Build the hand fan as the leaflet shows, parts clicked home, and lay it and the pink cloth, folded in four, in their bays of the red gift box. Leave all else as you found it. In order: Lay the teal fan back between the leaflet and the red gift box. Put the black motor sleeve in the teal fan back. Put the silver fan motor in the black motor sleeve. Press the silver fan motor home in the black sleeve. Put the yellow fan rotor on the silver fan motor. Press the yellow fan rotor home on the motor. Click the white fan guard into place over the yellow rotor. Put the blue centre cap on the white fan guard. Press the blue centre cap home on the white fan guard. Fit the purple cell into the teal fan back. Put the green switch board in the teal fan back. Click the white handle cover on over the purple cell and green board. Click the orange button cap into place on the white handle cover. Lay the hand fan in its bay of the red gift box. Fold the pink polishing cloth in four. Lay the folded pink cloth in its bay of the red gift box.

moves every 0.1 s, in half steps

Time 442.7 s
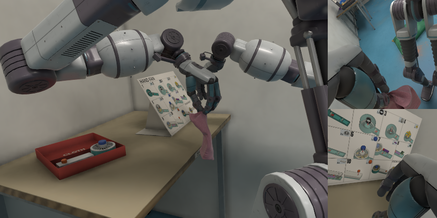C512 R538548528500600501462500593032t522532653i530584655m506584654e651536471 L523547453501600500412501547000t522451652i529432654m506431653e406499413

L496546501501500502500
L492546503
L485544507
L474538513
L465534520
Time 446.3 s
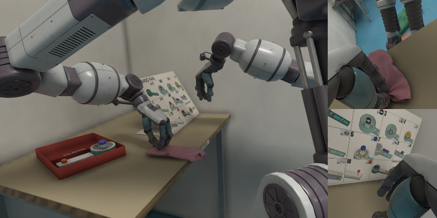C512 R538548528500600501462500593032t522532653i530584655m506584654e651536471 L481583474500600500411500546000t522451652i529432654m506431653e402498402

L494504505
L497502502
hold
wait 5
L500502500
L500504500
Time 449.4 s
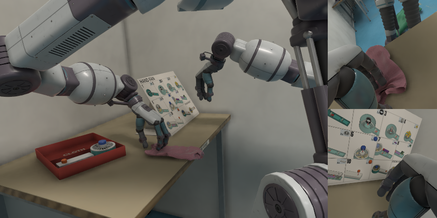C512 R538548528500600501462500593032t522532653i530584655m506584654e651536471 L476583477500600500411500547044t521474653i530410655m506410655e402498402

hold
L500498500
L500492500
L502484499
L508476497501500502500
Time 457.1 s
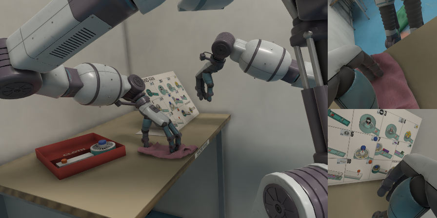C512 R538548528500600501462500593032t522532653i530584655m506584654e651536471 L483584474498600502412497547099t521501653i530383655m506380654e402499402

L506504498t500505500i500495500m500492500
L505506496t500502500i500498500m500495501
L506506495t500505500i500495500m500492500
L505504496t500505500i500496500m500492500
Lm500492500
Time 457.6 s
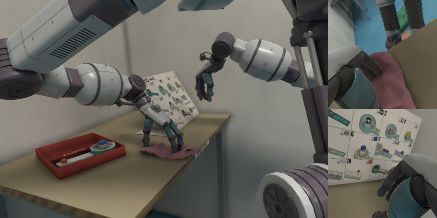C512 R538548528500600500462500593032t522532653i530584655m506584654e651536471 L484584473498600501412498547113t521508653i530377655m506373654e402499402

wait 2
Lm500499500
Lm500501500
L502504499
L503504498501500504500m500502500
L505502496m500503501
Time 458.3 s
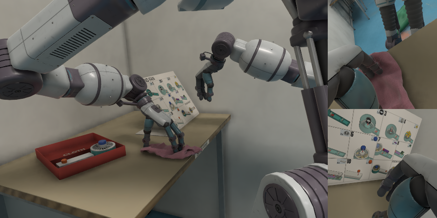C512 R538548528500600501462500593032t522532653i530584655m506584654e651536471 L484584473497600502412497547114t521509653i530376655m506372654e402499402

L505502496502500506500m500503501
L506502498
L506502498502500506500m500502501
L505502496
L503500498
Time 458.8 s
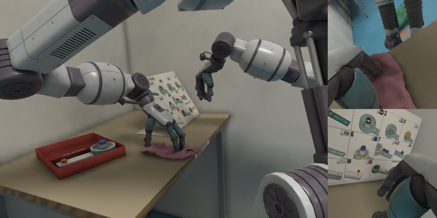C512 R538548528500600501462500593032t522532653i530584655m506584654e651536471 L486583472495600503412495547111t521509653i530376655m505377655e402499402

L502498499501500504500m500499500
L502490499
L504478499502500503500t500498500i500502500m500500499
L507464499505500506500t500495500i500505500m500504499
L513454500505500509500t500492500i500508500m500508500
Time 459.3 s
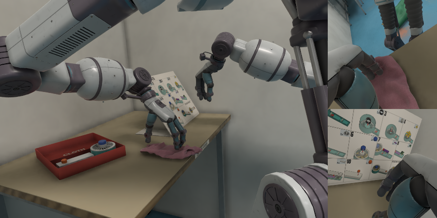C512 R538548528500600501462500593032t522532653i530584655m506584654e651536471 L487578472491599505412490546104t521505653i530380655m506379654e402498402

L519446498505502513500t500490500i500509500m500510500
L522442498507502515500t500490500i500510500m500511500
L522442498507500515500t500495500i500505500m500505500
L519448498505500513500t500496500i500503500m500504500
L514460499505500509500t500496500i500503500m500501500
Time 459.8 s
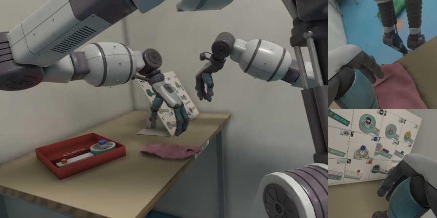C512 R538548528500600501462500593032t522532653i530584655m506584654e651536471 L491564472479597511414477546083t521494653i530391655m506391654e402495406

L510474500502500506500t500499500i500501500
L504486499t500499500i500501500m500501500
hold
L500500500500500500500
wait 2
L505508503498500494500t500503500i500496500m500497500
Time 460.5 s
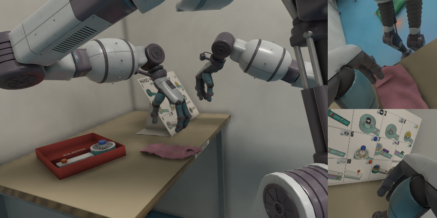C512 R538548528500600501462500593032t522532653i530584655m506584654e651536471 L492561472477597512415475546080t521492653i530392655m506392654e402494408

L511518507494500489500t500507500i500493500m500493500
L517532512491500482500t500508500i500492500m500492500
L522540518489500476500m500495500e512522509
L525548519487500474500
L521548517489500476500
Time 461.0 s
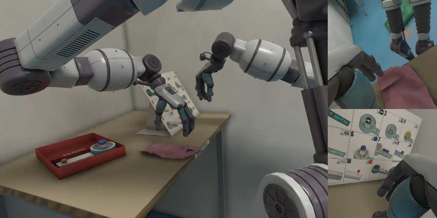C512 R538548528500600501462500593032t522532653i530584655m506584654e651536471 L497569475493600503412492547096t521500653i530384655m506384654e404499410

L516548510492500483500
L508544507495500491500
L503542500
L500536500
L500530500
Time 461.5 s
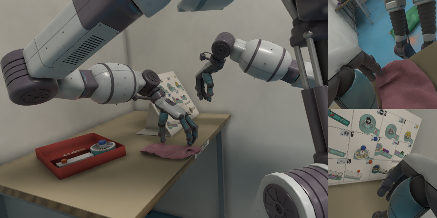C512 R538548528500600501462500593032t522532653i530584655m506584654e651536471 L499580476502600499412502547097t521501653i530384655m506384654e408505410

L500524500
L500516500
L500510500
hold
hold
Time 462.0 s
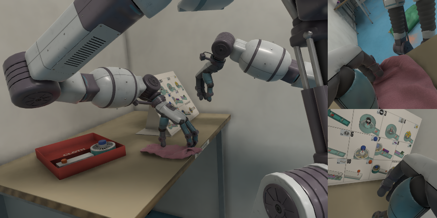C512 R538548528500600501462500593032t522532653i530584655m506584654e651536471 L499584476502600499412502547097t521501653i530384655m506384654e409507410

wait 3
L500502500
L500504500
L500506500
Lt500502500i500498500m500497500
hold
L498504501t500504500i500497500m500495500
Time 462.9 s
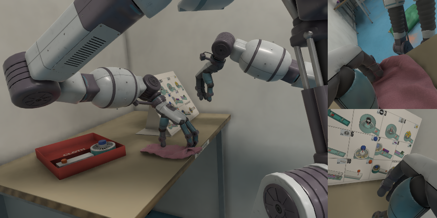C512 R538548528500600501462500593032t522532653i530584655m506584654e651536471 L500584476501600499412502547099t521501653i530382655m506382654e409507410

Lt500505500i500497500m500495500
Lm500495500
Lt500504500
L497504500t500505499i500498500m500496500
L496504501t501505499
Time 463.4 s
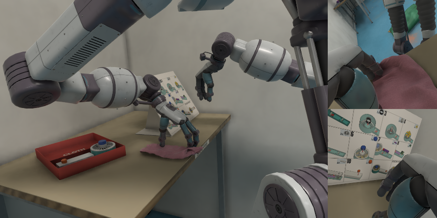C512 R538548528500600501462500593032t522532653i530584655m506584654e651536471 L499584476501600499412501547108t521506654i530378655m506376654e409507410

Lt501506499i500497500m501495500
Lt501505499
L498504501t501505499i500497500m501495501
Lt501504499
L498504501t501505498i500497499m500495500
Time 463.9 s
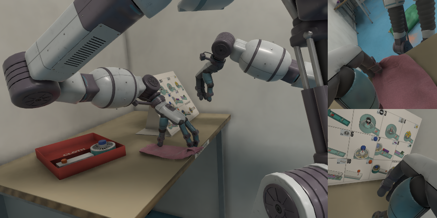C512 R538548528500600501462500593032t522532653i530584655m506584654e651536471 L499584476502600499412502547119t522513652i530374655m507371655e409507410

L497504500
Lt500502499m499497499
Lt499501500
L500502500t499499500m499500500
hold
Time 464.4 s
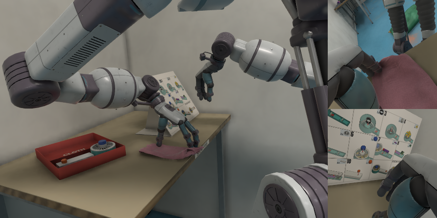C512 R538548528500600501462500593032t522532653i530584655m506584654e651536471 L499585476502600499412502547119t522516651i530372654m506368654e409507410

Lt499498500
Lm500501500
Lt500498500m500502500
Lt500497500
Lt500495501
Lt501494501m500502500
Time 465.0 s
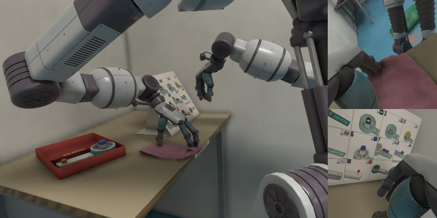C512 R538548528500600501462500593032t522532653i530584655m506584654e651536471 L499585476502600499412502547119t521512651i530372654m506369654e409507410

Lt501495502m500503501
hold
Lt500497501
hold
Lt500498500m500503500
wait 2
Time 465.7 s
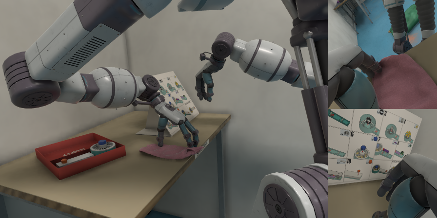C512 R538548528500600501462500593032t522532653i530584655m506584654e651536471 L499584477502600499412502547117t522509652i530372654m506371654e409507410

Lm500502501
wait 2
Lm500501500
hold
Lt501499500
L500498500
L500496500
L497488500
L493474498t499504500m500499500
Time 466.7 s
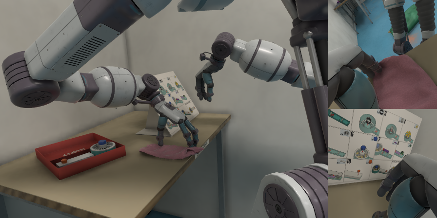C512 R538548528500600500462500593032t522532653i530584655m506584654e651536471 L499583477501600499412502547115t523507652i530372654m506372655e408507410

L489458496499498498500t499492501i499506501m500502500
L484448492t499488501i499509501m500506500
L480442490499500496500t499485501i500511501m500509500
L479442489t500489500i500510500m500510500
L477446490498500497500t500489500i500510500m500510500
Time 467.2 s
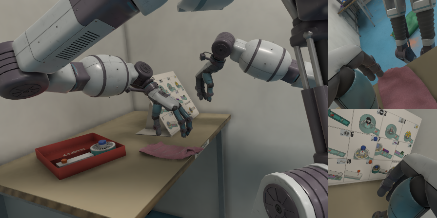C512 R538548528500600501462500593032t522532653i530584655m506584654e651536471 L494569474504600499412504547087t521492653i530386655m506383655e404500406

L484458492t500489500i500510500m500511500
L489472496t500495500i500510500m500511500
L496486498t500497500i500510500m500511500
L497496500i500504500m500510500
Lt500498500i500504500m500505500
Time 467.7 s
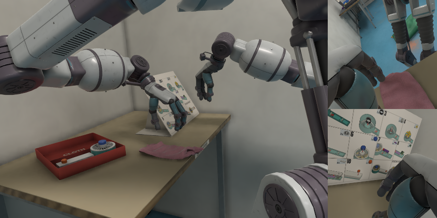C512 R538548528500600500462500593032t522532653i530584655m506584654e651536471 L492564474504600498412505547064t521484653i530399655m506400655e402497404

Lt500500499i500502500m500500499
Lt500502500i500500499m500501500
L498502501t500499500i500502500m500504500
L496506501501500502500t500494500i500506500m500508500
L490512503502500503500t500490500i500509500m500510500
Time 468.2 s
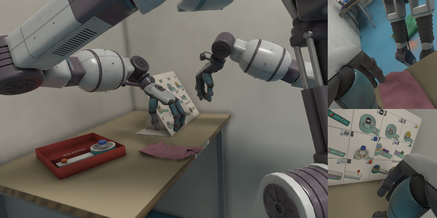C512 R538548528500600501462500593032t522532653i530584655m506584654e651536471 L491565474504600498412504547055t522481653i530405655m506406654e402497404

L485518504502500506500t500489500i500511500m500511500
L484522505503500508500t500490500i500511500m500511500
L484522505505500509500t500490500i500511500m500505500
L485522504506500508500t500491500i500505500m500505500e497494500
L487524503504500505500t500497500i500503500m500504500
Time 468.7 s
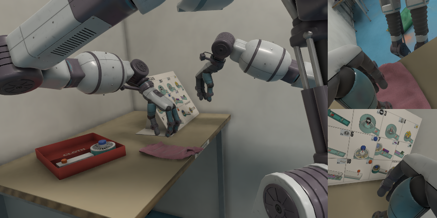C512 R538548528500600501462500593032t522532653i530584655m506584654e651536471 L487570475497600502412497547026t522466653i530419655m506418654e402497404

L491526502502500503500t500497500
L496528501t500497499i500505499m500501499
L500530500t499500500i500501500m500501500
L500530500t499500500i500499500m500499500
L500530500i500498500m500500501
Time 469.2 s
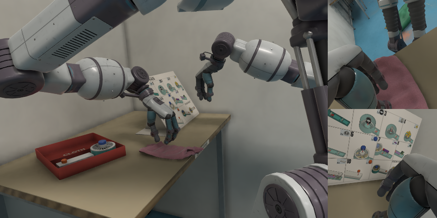C512 R538548528500600501462500593032t522532653i530584655m506584654e651536471 L486578475496600502412496547023t521464653i530421654m506420654e402499403

L500528500
L502526499t500499500
L502520499
L500516500
L500510500
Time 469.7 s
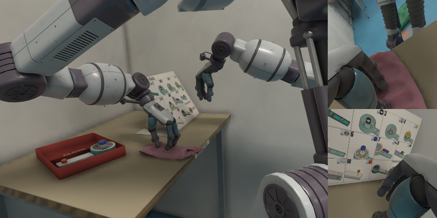C512 R538548528500600501462500593032t522532653i530584655m506584654e651536471 L486583475497600502412496547022t521463653i530420654m506420655e404501403

L500506500
hold
hold
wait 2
L500502503500500503500
L500504503
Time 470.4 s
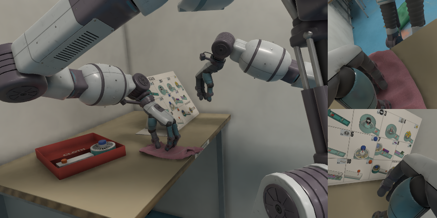C512 R538548528500600501462500593032t522532653i530584655m506584654e651536471 L486584475495600502412495547022t521463653i530420654m506420655e404502404

L500504500t500501500i500499500m500499499
L497504500t500503500i500497500m500497499
L496504501501500502500t500501500i500498501m500498500
L495502504t500504500i500495501m500496501
L492504503500500500500t500501500m500499501
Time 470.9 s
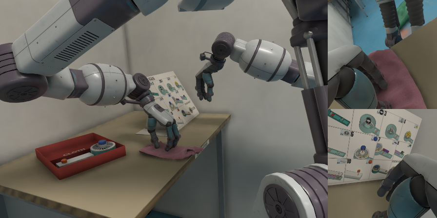C512 R538548528500600501462500593032t522532653i530584655m506584654e651536471 L486584476495600502412494547028t521466653i529418655m506417655e404502404

L492504503t500504500i501493500m500496500
L492504503499500498500t500501500i501496500m500499500
L492504503t501504500i501494500m500496499
L492504503t501502500i500496501m500498500
L492504503500500500500t500505500i500493501m500495500
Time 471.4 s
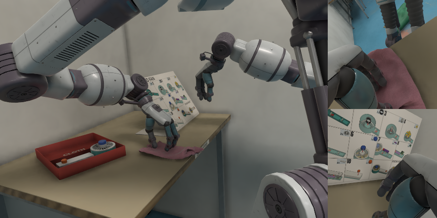C512 R538548528500600501462500593032t522532653i530584655m506584654e651536471 L484584476496600502412496547037t522470653i530412655m506413654e404502404

L492504503499500498500t500503500i500495500m500499500
L492504503t500505500i500493500m500496500
L494504502499500498500t500502500i500496500m500499500
Lt500505500i500493500m500496500
L498504501t500502500i500496500m500499500
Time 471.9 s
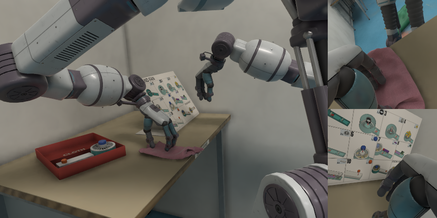C512 R538548528500600500462500593032t522532653i530584655m506584654e651536471 L483584477498600501412498547048t521475653i530405654m506409654e404502404

L498504501500500500500t500505500i500493500m500496500
L498504501t500502500i500496500m500497500
L497504500t500505500i501493500m500494500
L497504500500500500500t500502501i501496501
Lt500505501i500493501m500493501
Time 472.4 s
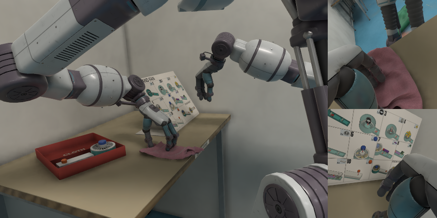C512 R538548528500600501462500593032t522532653i530584655m506584654e651536471 L482584477499600500412499547058t521480653i530401654m506403654e404502404

L498504501t500502500i500496501
Lt500504499i500493500m500493500
L498504501500500500500t501508500i500489500m500490500
Lt501511500i500486499m500487500
Li500488499m500489500
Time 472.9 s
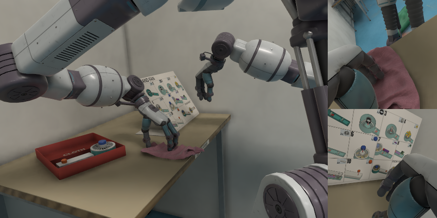C512 R538548528500600500462500593032t522532653i530584655m506584654e651536471 L482584478499600500412499547080t522490653i530388654m506391654e404502404

Li500496499
Lt500501500m500494500
Lt500493500i500506501m500502500
Lt500485499i500510501m500506500
Lt501480499i500513501m500509500
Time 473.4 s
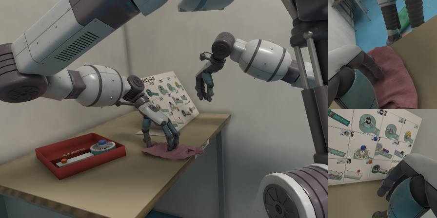C512 R538548528500600501462500593032t522532653i530584655m506584654e651536471 L482584478499600500412499547070t522482653i530392655m506391654e404502404

Li500511500m500509500
Lm500507500
Lt499498500i500506500m500506500
Lt499500500m500505500
Lt499501500
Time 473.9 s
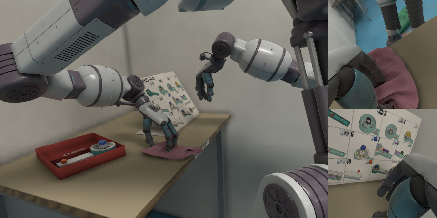C512 R538548528500600501462500593032t522532653i530584655m506584654e651536471 L482584477499600500412499547051t522472652i530399655m506401654e404502404

Lt500502500m500502500
hold
Lt500502501
L500500500500500500500
Lt500501500
Lm500501501
hold
Lm500501500
L498502501t500502501i500499500m500499500
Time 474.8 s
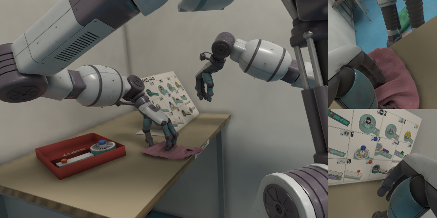C512 R538548528500600501462500593032t522532653i530584655m506584654e651536471 L482584477499600500412500547051t521475653i530402655m506404654e404502404

L497504500501500502500t500511501i500493500m500492500
L497504500t500518500i500488500m500487500
Lt500517500i500488500m500487500
Li500489500m500489500
Li500492499m500492500
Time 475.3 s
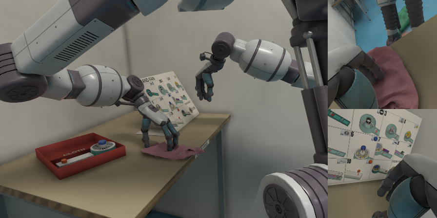C512 R538548528500600500462500593032t522532653i530584655m506584654e651536471 L482584478499600500412499547085t521494654i530389655m506390654e404502404

Lm500494500
Lt500502499i500496499m500494500
Lt500501500i500501500
L500502500t500502500m499495501
Lm499495501
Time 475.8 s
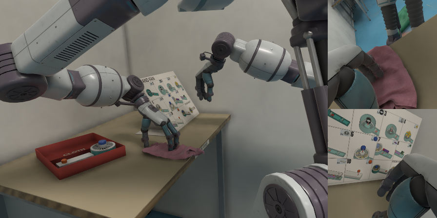C512 R538548528500600501462500593032t522532653i530584655m506584654e651536471 L482584478499600500412499547090t521497653i530386654m506385654e404502404

L498502501m500496501
Lt500502500i500499500m500496501
L498504501t500501500m500497501
Lt500502500i500498500m500496500
Lm500497500
L498504501t500503500i500498500m500496500
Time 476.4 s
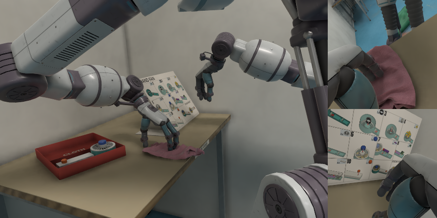C512 R538548528500600501462500593032t522532653i530584655m506584654e651536471 L481584478500600500412499547095t521499653i530385654m506383654e404502404

Lt500502500
hold
Li500499500
hold
Lm500498501
hold
L500502500
L500498500m499499500
L502490499
L502478499
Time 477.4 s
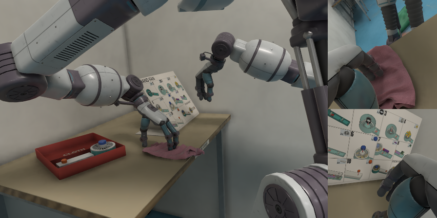C512 R538548528500600500462500593032t522532653i530584655m506584654e651536471 L481583478499600500412499547099t521502653i530383654m505381655e404501404

L500468500m500501500
L500464500m501502500
L500470500
L500482500
hold
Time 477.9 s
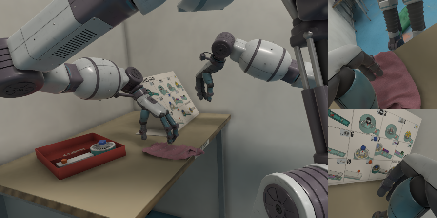C512 R538548528500600501462500593032t522532653i530584655m506584654e651536471 L481576478499600501412499547098t521502653i530383654m506382655e402499403

hold
L506502498
L515500496
L526500495499500498500
L533500494
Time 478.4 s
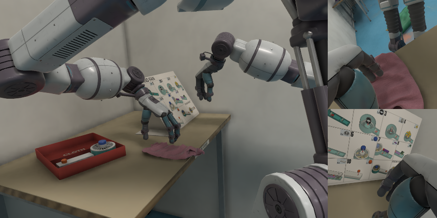C512 R538548528500600501462500593032t522532653i530584655m506584654e651536471 L484576477499600500412499547098t521502653i530383654m506382655e403499404

L541502494498502497500
L542502492
L542502492498500497500
L538502493
L531508494500500497500
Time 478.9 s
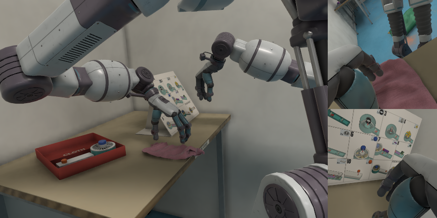C512 R538548528500600501462500593032t522532653i530584655m506584654e651536471 L494576476501600499412501547098t521502653i530383654m506382655e406503407

L520516497
L509524498e505506503
L503528500e505506503
L500526500e504506502
L500522500
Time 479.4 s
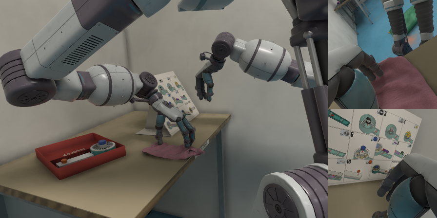C512 R538548528500600501462500593032t522532653i530584655m506584654e651536471 L497582475502600499412502547098t521502653i530383654m506382655e407506408

L500514500
L500508500
hold
L500502500
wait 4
L500502500
L500504500
L500506500
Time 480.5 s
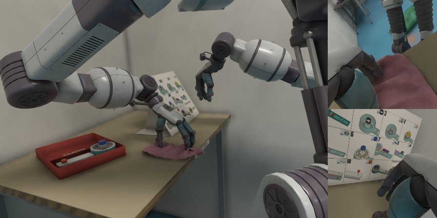C512 R538548528500600501462500593032t522532653i530584655m506584654e651536471 L497584475502600499412502547098t521502653i530383654m506382655e408507408

Lt500502500i500498500m500497500
L496504501t500503500
L494504502t500504500i500497500m500496500
L494504502t500505500i500497500m500495500
L495504504m500495500
L494504502t501506499i500497500m500494499
